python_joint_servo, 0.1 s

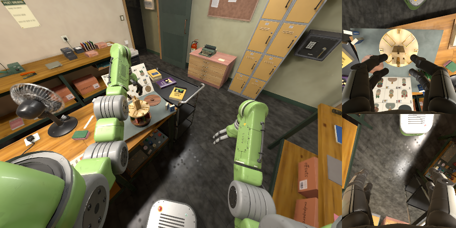R joints 7 -25 97 45 110 159 13, 469 -248 215, 0 0 -100, 0 100 0, 126, tips 18 -74 147, 18 74 147, -18 74 147, -18 -74 147. L joints 16 53 46 14 122 146 63, 655 358 320, 1 0 -100, -73 68 -1, 48, tips 19 32 146, 18 -32 146, -18 -32 146, -18 32 146. Torso joints 848. Base. Head 10 48. Camera 112 14 792, 66 12 -75, 17 -98 0
right.servo_j([0.130, -0.435, 1.686, 0.788, 1.926, 2.775, 0.226])
right.gripper.move(0.126)
right.move_thumb(0.018, -0.074, 0.147)
right.move_index(0.018, 0.074, 0.147)
right.move_middle(-0.018, 0.074, 0.147)
right.move_ring(-0.018, -0.074, 0.147)
left.servo_j([0.276, 0.920, 0.795, 0.244, 2.130, 2.543, 1.102])
left.gripper.move(0.048)
left.move_thumb(0.019, 0.032, 0.146)
left.move_index(0.018, -0.032, 0.146)
left.move_middle(-0.018, -0.032, 0.146)
left.move_ring(-0.018, 0.032, 0.146)
torso.move(0.848)
base.move(0.000, 0.000, 0.000)
head.move(0.174, 0.839)

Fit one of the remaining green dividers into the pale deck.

right.servo_j([0.129, -0.438, 1.688, 0.790, 1.925, 2.776, 0.226])
left.servo_j([0.325, 0.847, 0.892, 0.251, 2.135, 2.572, 1.054])
left.gripper.move(0.049)
left.move_index(0.018, -0.033, 0.146)
